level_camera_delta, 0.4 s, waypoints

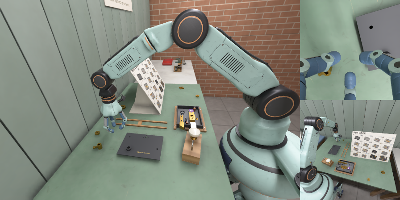R -192 426 505, 0 100 0, 54 0 -84, 32, tips 0 -24 146, 20 12 146, -20 12 147. Base. Camera 524, -3 49 87, 100 6 0

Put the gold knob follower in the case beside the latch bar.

R424513461499469501501t500500501i500500500m500500500 B500500500
